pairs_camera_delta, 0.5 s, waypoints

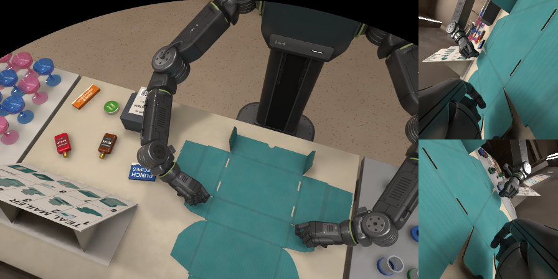R -46 186 957, 10 77 63, 92 18 -35, 29, tips 15 10 91, 13 66 91, 5 37 62, -8 34 56, -18 33 50. L 279 286 892, -28 65 71, 92 39 1, 28, tips 13 -11 92, 13 -66 91, 5 -37 62, -8 -33 56, -18 -33 50. Base. Camera 942, -2 -49 -87

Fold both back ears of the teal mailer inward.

R: position x=+16 y=-15 z=-36 rotation rx=-2.6 ry=+3.4 rz=-4.4 grip=-6 thumb thumb_x=+0 thumb_y=+5 thumb_z=-2 index index_x=+0 index_y=+0 index_z=+0 middle middle_x=+0 middle_y=+0 middle_z=+0 ring ring_x=+0 ring_y=+0 ring_z=+0 little little_x=+0 little_y=+0 little_z=-1 | L: position x=-16 y=-25 z=-29 rotation rx=+1.6 ry=-3.9 rz=+4.2 grip=-4 thumb thumb_x=-1 thumb_y=-5 thumb_z=-2 index index_x=+0 index_y=+0 index_z=+0 middle middle_x=+0 middle_y=+0 middle_z=+1 ring ring_x=+0 ring_y=+0 ring_z=+0 little little_x=+0 little_y=+0 little_z=+0 | base forward=+0 left=+0 turn_left=+0.0
